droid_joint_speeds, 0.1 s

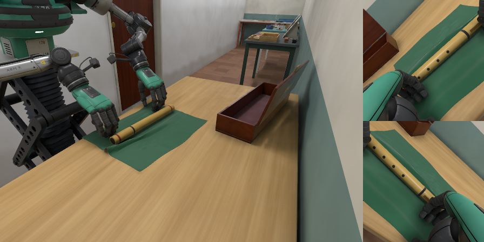R joints 30 41 -60 124 8 -80 64, 402 -80 798, 0 0 -100, 100 6 0, 36, tips 15 22 124, 21 73 125, 4 73 125, -12 73 122, -28 75 109. L joints 38 55 -64 123 22 -62 56, 422 127 798, -1 -1 -100, -97 24 0, 36, tips 15 -22 124, 21 -72 125, 4 -72 125, -13 -73 122, -27 -75 109. Torso joints 268. Base. Camera 864 -473 1134, -40 78 -48, 88 47 2

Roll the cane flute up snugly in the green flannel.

[-0.01, -0.02, -0.01, -0.06, -0.01, 0.04, 0.00, 0.62, 0.000, 0.000, 0.000, 0.000, 0.000, 0.000, 0.000, 0.000, 0.000, 0.000, 0.000, 0.000, 0.000, 0.000, 0.000, -0.01, -0.03, -0.01, -0.07, -0.02, 0.04, -0.01, 0.63, 0.000, 0.000, 0.000, 0.000, 0.000, 0.000, 0.000, 0.000, 0.000, 0.000, 0.000, 0.000, 0.000, 0.000, 0.000, 0.000, 0.000, 0.000, 0.00]
